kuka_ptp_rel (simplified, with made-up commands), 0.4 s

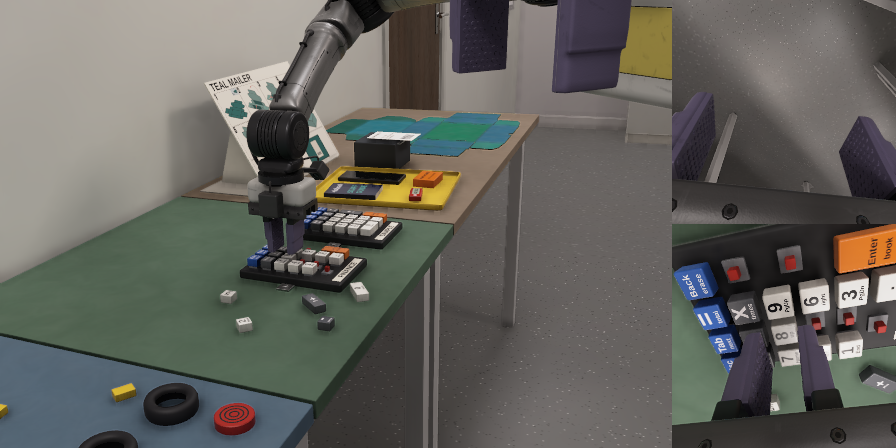R joints 75 75 -114 111 70 -56 -2, 369 -430 815, 0 0 -100, -70 71 0, 23. L joints 102 51 -85 125 105 -97 76, 402 199 1155, 0 0 -100, 0 -100 0, 94. Torso joints 363. Camera 677 563 1207, -35 -88 -33, -92 38 -4

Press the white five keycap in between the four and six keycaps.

R: PTP_REL {A1 0.78, A2 -9.50, A3 2.97, A4 -7.87, A5 4.72, A6 -2.61, A7 -0.53}
R: GRIP(26.2)
L: PTP_REL {A1 -0.11, A2 0.00, A3 -0.06, A4 0.10, A5 -0.12, A6 0.11, A7 0.07}
SET_torso({t1 1.0})
